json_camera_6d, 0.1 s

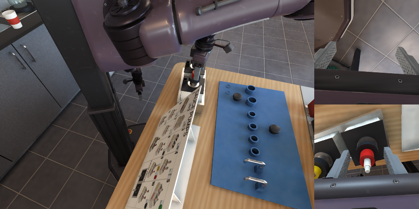R 179 -139 724, 3 62 78, -44 71 -55, 62. L -130 -84 1267, 3 62 78, -19 -76 62, 110. Base. Camera 1478, -3 -62 -78
{"right": {"position": [0.179, -0.139, 0.724], "rotation": [0.900, 0.322, -0.296, -0.435, 0.713, -0.550], "gripper": 0.062}, "left": {"position": [-0.130, -0.084, 1.267], "rotation": [-0.982, 0.163, -0.093, -0.185, -0.765, 0.617], "gripper": 0.110}, "base": [0.000, 0.000, 0.000]}

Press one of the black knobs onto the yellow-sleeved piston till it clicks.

{"right": {"position": [0.219, -0.121, 0.719], "rotation": [0.899, 0.323, -0.296, -0.437, 0.712, -0.550], "gripper": 0.062}, "left": {"position": [-0.130, -0.084, 1.267], "rotation": [-0.982, 0.163, -0.093, -0.185, -0.766, 0.616], "gripper": 0.110}, "base": [0.000, 0.000, 0.000]}
